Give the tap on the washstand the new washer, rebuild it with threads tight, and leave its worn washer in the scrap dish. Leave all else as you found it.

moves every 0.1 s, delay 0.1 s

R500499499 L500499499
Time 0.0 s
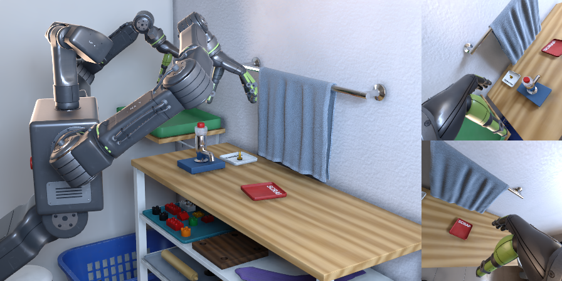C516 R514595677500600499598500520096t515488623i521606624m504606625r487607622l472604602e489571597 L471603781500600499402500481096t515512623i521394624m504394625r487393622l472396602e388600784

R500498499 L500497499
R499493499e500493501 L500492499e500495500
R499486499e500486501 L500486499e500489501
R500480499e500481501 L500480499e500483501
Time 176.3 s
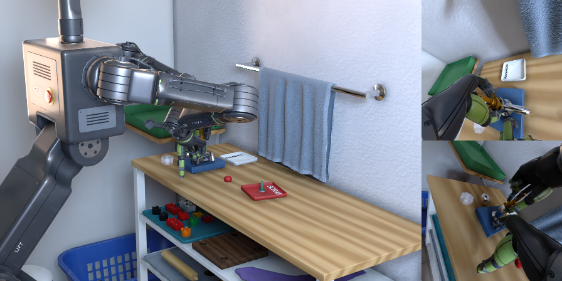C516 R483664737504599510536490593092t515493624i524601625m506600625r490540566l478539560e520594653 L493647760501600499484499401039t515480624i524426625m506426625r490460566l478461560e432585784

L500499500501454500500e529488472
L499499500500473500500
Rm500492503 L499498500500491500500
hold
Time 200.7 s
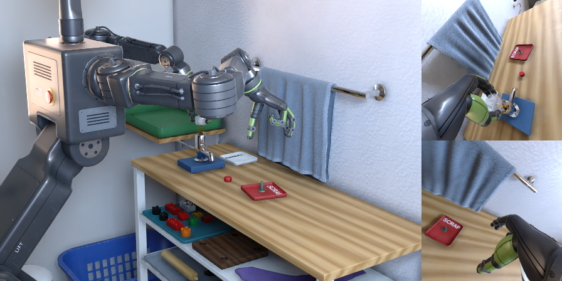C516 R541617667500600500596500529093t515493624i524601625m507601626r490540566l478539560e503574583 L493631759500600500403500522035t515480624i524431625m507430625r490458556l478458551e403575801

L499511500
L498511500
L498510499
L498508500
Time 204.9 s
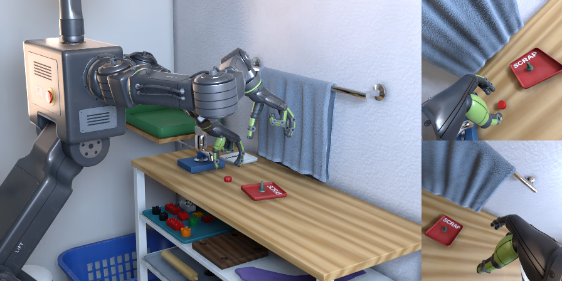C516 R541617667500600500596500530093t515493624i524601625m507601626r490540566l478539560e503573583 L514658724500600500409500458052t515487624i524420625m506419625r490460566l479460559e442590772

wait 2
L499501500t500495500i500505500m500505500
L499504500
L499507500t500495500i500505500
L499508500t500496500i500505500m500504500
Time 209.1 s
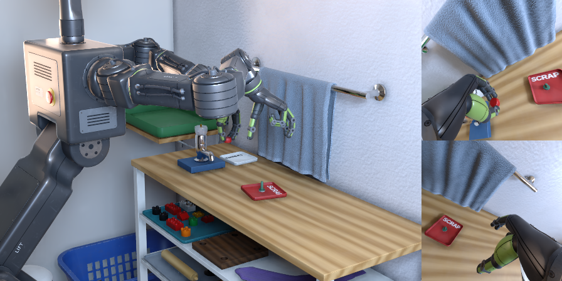C516 R541617667500600500596500529093t515493624i524601625m507601626r490540566l478539560e503573583 L513630726500600500435500424017t515471624i523439625m506438625r490459556l478459551e447577766

L476480538500459500500t501486496r499498499e497476503
L472491546500459500500t501487496e492467508
L470496548500461500500e489466510
L472498545500463500500e488473510
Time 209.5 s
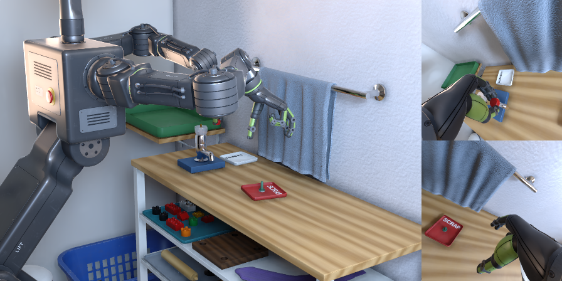C516 R541617667500600500596500530093t515493624i524601625m507601626r490540566l478539560e503573583 L502625743500600500489500401016t515470624i523440625m506438625r490457556l478458551e444565770

L474500542500466500500e489480509
L478502534500470500500e492487506
L483503525500473500500e496496504
L491505514500479501500t500489497m500506498e502499497
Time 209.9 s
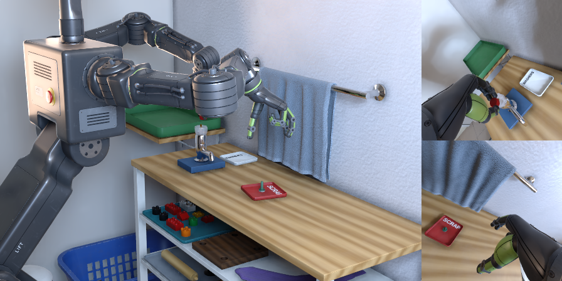C516 R541617667500600500596500530093t515493624i524601625m507601626r490540566l478539560e503573583 L493626758501600500534499406016t515470624i523439625m506438625r490457556l478458551e440559774

L496507505500484501500t500492498i500504499m500505499e507499491
L499505500500491500500e506499492
L499501500
hold
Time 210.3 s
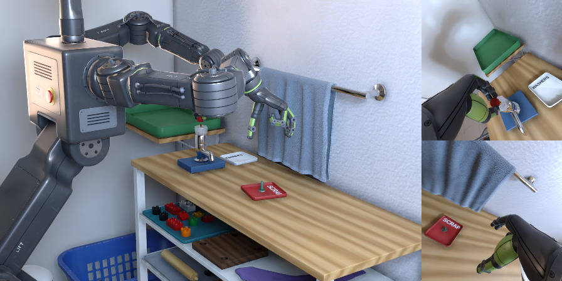C516 R541617667500600500596500529093t515493624i524601625m507601626r490540566l478539560e503573583 L492628759500600500548500413017t515470624i524439625m506438626r490457556l478458551e441558771

hold
hold
hold
hold
L499501501
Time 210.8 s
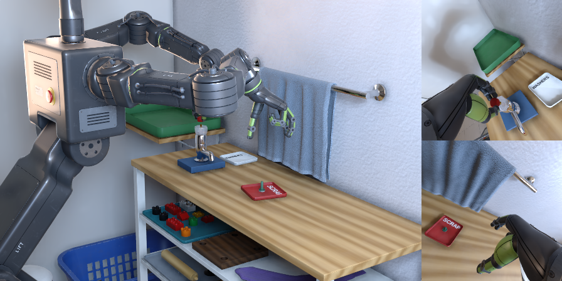C516 R541617667500600500596500530093t515493624i524601625m507601626r490540566l478539560e503573583 L492628759500600499548500412017t515470624i524439625m506438626r490457556l478458551e441558771

L499504503501500500500
L499506503
L499506502
L499505501
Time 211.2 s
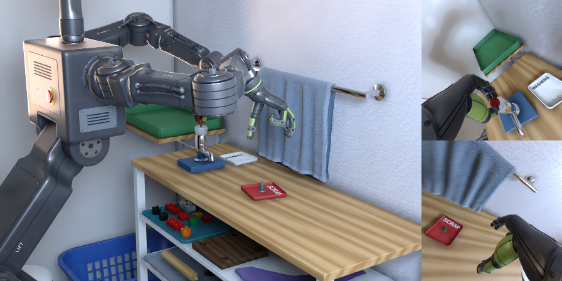C516 R541617667500600500596500529093t515493624i524601625m507601626r490540566l478539560e503573583 L493631760500600500548500412017t515470624i524439625m506438626r490457556l478458551e442560772

L499503500
hold
L499500500
hold
hold
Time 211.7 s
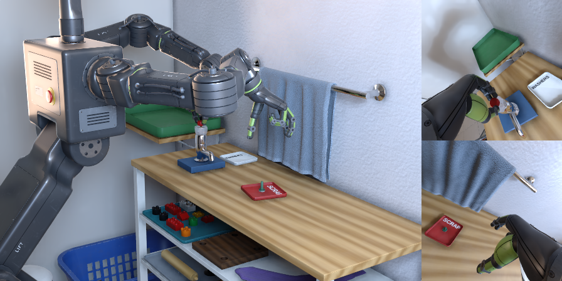C516 R541617667500600500596500530093t515493624i524601625m507601626r490540566l478539560e503573583 L493632760500600500548500412017t514470624i524439625m506438626r490457556l478458551e442560771

hold
L499499500500523500500t502491498
L499499500500546500500
L499498500499556500500e475484523
L499498500499556500500t501489497i499505498m500507497
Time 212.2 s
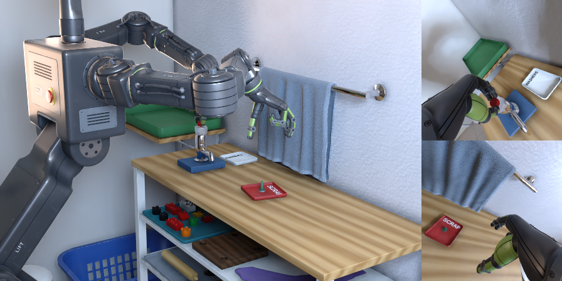C516 R541617667500600500596500530093t515493624i524601625m507601626r490540566l478539560e503573583 L492632760500600500506500400017t515470624i524439625m506438626r490457556l478458551e435556778

L499498500500555500500t501487496i499506498e466489527
L499499500500555500500
L498499500500555500500e460498528
L498499500500555500500
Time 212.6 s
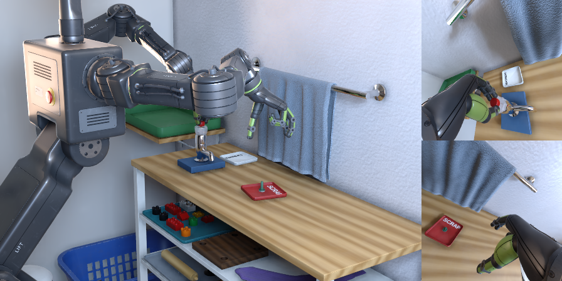C516 R541617667500600500596500530093t515493624i524601625m507601626r490540566l478539560e503573583 L492632759499600500430499428016t515470624i524440625m506439625r490457556l478458551e419553790

L498499500500550500500e466501519
L498499500500544500500e475496511
L498499501499539500500e484491504
L498499501499533500500
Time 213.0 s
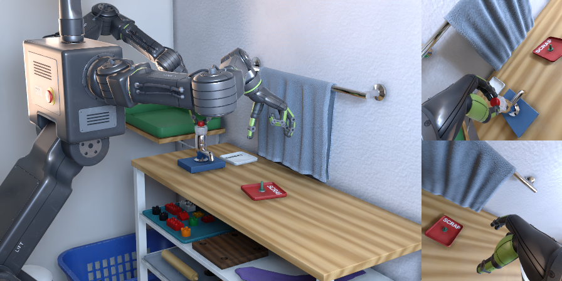C516 R541617667500600500596500529093t515493624i524601625m507601626r490540566l478539560e503573583 L492632759499600501400499493016t516470624i524439625m506438625r490457556l478458551e408552795

L498499501500527500500
L499499502500525500500e494518508
L499500501500527500500e491536514
L498500501500530500500e495548513
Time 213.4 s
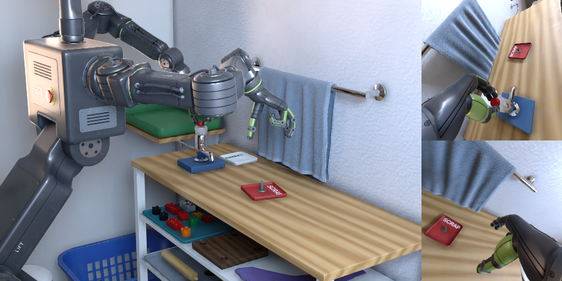C516 R541617666500600500596500529093t515493624i524601625m507601626r490540566l478539560e503573583 L492632759500600501406500534016t516470624i524439625m506439625r490457556l478458551e405558798

L498500502500532501500
L498501502500534501500
L498501501500539501500
L498501501500545501500t498489497i498508498
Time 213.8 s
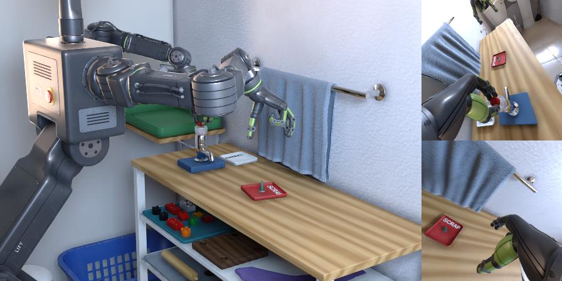C516 R541617667500600500596500529093t515493624i524601625m507601626r490540566l478539560e503573583 L492632759500600501434500575016t517469624i524439625m506438625r490457556l478458551e408573799

L498501501500550501500
L497501501500554501500e545511476
L498501501500555501500
L498500501501556501500
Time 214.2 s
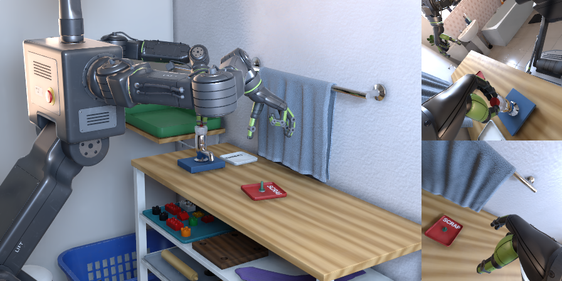C516 R541617667500600500596500529093t515493624i524601625m507601626r490540566l478539560e503572583 L492632760501600499503501600016t515470624i524439625m506438625r490457556l478458551e425579790

L498500501501544501500e538499469
L498500501501522501500
hold
Lt501490497i499505498
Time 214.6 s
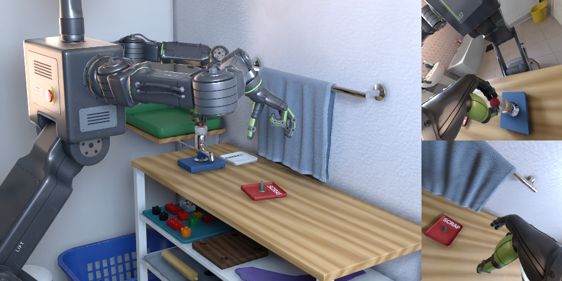C516 R541617667500600500596500530093t515493624i524601625m507601626r490540566l478539560e503572583 L492632760501600499551500586016t514470624i524440625m506438625r490457556l478458551e434578783

Lt501488497
Lt501494499i500503499m500504499
Lt500499500i500500501m500501500
Lt500502500i500498500m500498500
Lt500504500i500496500m500496500
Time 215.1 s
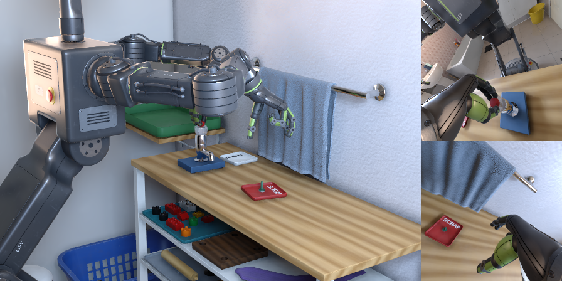C516 R541617667500600500596500530093t515493624i524601625m507601626r490540566l478539560e503572583 L492632760500600500551500586019t514471624i524439626m506437626r490457556l478458551e434578783

Lt500507500i500491500m500492500r500501502l500501501
Lt501505500i500491500m500492500r501503503l501503503
Lt501502500i500495500m500495500r500502506l500502505
Lm500499500r500501504
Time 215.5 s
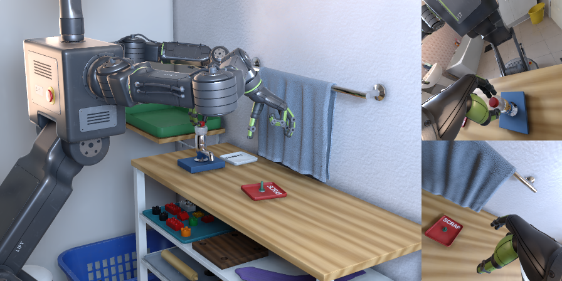C516 R541617667500600500596500529093t515493624i524601625m507601626r490540566l478539560e503572583 L492632760500600500550500586033t515477624i524430625m506428625r490460559l479461554e434578783

L499499499500488500500m500501500r500500503l500500502
L499501500500465500500r500500502l501500502e475501522
L499502501500449499500r500500502
L498501501500444499500r500500502l501500502e454497532
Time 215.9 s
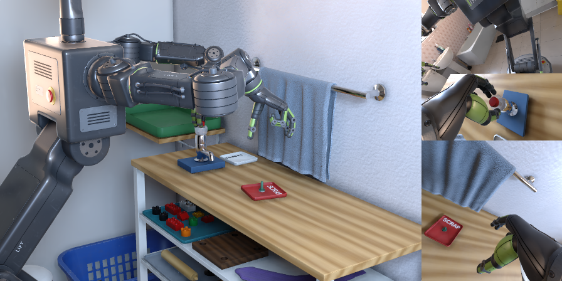C516 R541617667500600500596500529093t515493624i524601625m507601626r490540566l478539560e503573583 L492633760500600501509499600032t515477624i524430625m506429625r490460563l479461557e424579791

L498500500500445499500r500500502l500500502
L499499499500448499500r500500502e460488520
L500498499499452498500r500500502l500500502
L500498500499460498500e479476507
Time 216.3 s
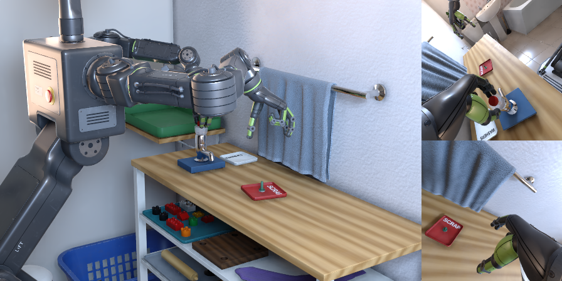C516 R541617667500600500596500530093t515493624i524601625m507601626r490540566l478539560e503572583 L492633760500600501436499577032t515477624i524430625m506429625r490460565l478461559e407574799

L499499500499466499500e489469501
L499498500500468499500
L499497499500470499500
L498498499499471500500e501482496
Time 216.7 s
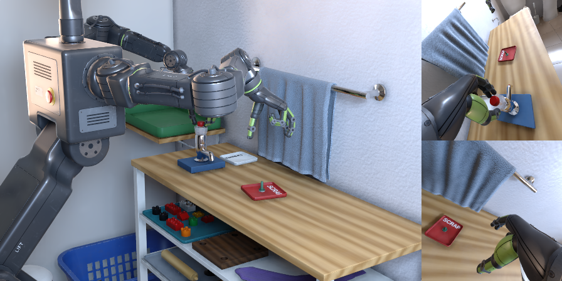C516 R541617667500600500596500529093t515493624i524601625m507601626r490540566l478539560e503573583 L492633760500600501408500538032t515477624i524430625m506429625r490460566l478461560e404561799

L499499499499471500500e502494498
L499499500500470500500
L500499500500466500500
L500498500500461499500
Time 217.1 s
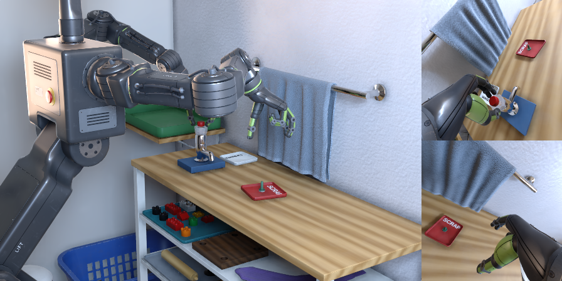C516 R541617667500600500596500530093t515493624i524601625m507601626r490540566l478539560e503573583 L492633760499600500400499493032t515477624i524430625m506429625r490460566l478461560e407559798

L500498500500456499500
L500498500500450499500e534498483
L500499500500446500500
L500499500500443500500e544501472
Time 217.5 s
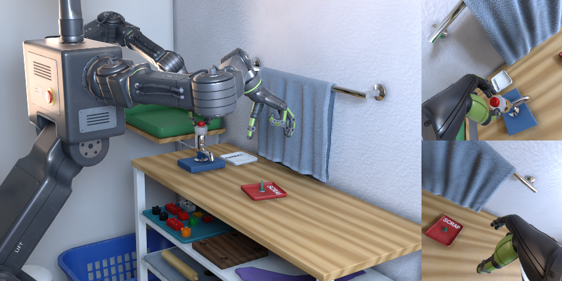C516 R541617667500600500596500529093t515493624i524601625m507601626r490540566l478539560e503573583 L492633760500600500429500429032t515477624i524430625m506429625r490460566l478461560e420560791

L499500499500442500500
L499499499500443500500e538509470
L498500500500443500500
L498500500500443500500e528511472
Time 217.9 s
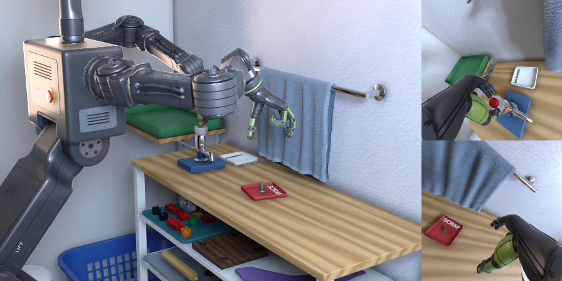C516 R541617667500600500596500529093t515493624i524601625m507601626r490540566l478539560e503573583 L493633760501600500507500400032t515477624i524430625m506429625r490460566l478461560e436564779

L498500500500449500500e523500472
L498498500500470500500
L499498500500490500500
hold
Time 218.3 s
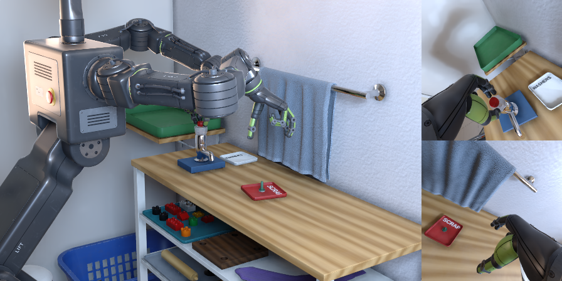C516 R541617667500600500596500530093t515493624i524601625m507601626r490540566l478539560e503573583 L493633760500600500553500415032t515477624i524430625m506429625r490460566l478461560e442564772

hold
Lt500495500i500505500m500505500
hold
Li500505500m500506500
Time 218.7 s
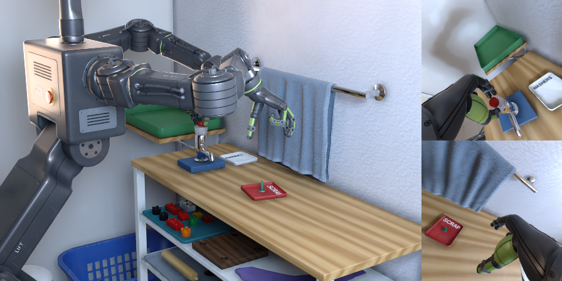C516 R541617667500600500596500530093t515493624i524601625m507601626r490540566l478539560e503573583 L492633760500600500553500415025t515473624i524434625m506433626r490460566l478461560e442564772

Lt500496500i500505500m500506500
Lt500496500i500505500m500505500
Lt500496500i500505500m500501500
Lt500501500i500506500m500500499
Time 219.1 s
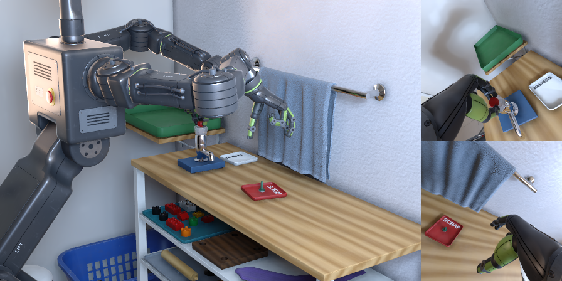C516 R541617667500600500596500530093t515493624i524601625m507601626r490540566l478539560e503573583 L492633760500600500553500415018t515471625i524438626m506437626r490460566l478461560e442564772

Lt500495498i499502499m500504498l500500499
Lt501490497i498504498m500507497r500500497l501500498
Lt501489497l501500497
L498498500500505500500r500500497e499495500
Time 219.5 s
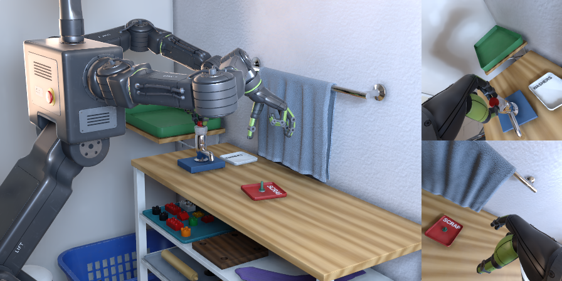C516 R541617667500600500596500530093t515493624i524601625m507601626r490540566l478539560e503573583 L492633760500600500553500415017t515470624i523439625m507437625r490460564l479461558e442564772

L498498500500526500500r500500497l501500497e492488507
L499499500500546500500r500500497
L498498500500554500500r500500497l501499498
L498498500500556500500t500489497i500505498m499506498r500500497l500500498e471484525
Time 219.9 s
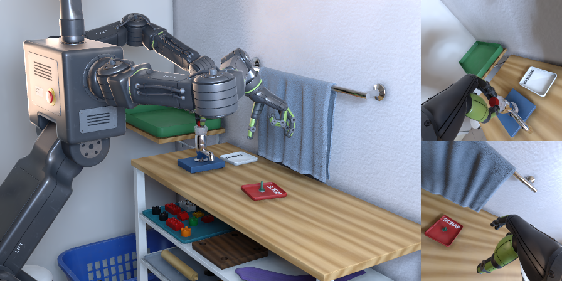C516 R541617667500600500596500530093t515493624i524601625m507601626r490540566l478539560e503573583 L492633760500600500498500400017t516470624i523439625m507438625r490460561l479461555e435559779

L498499500500556500500t500488497i499506498m499507498l500500498
L498499500500556501500t500486496i499507498r500499497l500500498
L498499500500556501500l500499498e459496528
L498499501499556500500m500507497
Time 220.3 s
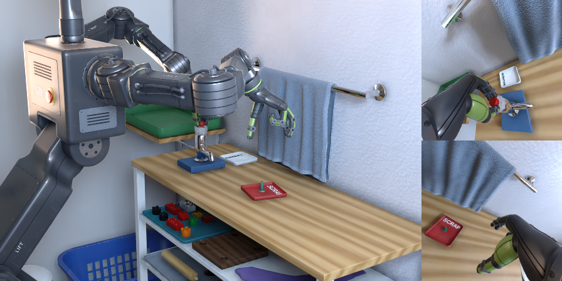C516 R541617667500600500596500530093t515493624i524601625m507601626r490540566l478539560e503573583 L492633759499600501424500435016t516469624i524439625m506438625r490459557l479460552e420555790

L498499501499552500500r499499499l500499499
L498500501500548500500e473496512
L498500501500541500500e485488503
L498499501499532500500t499488496r500498499l500499499
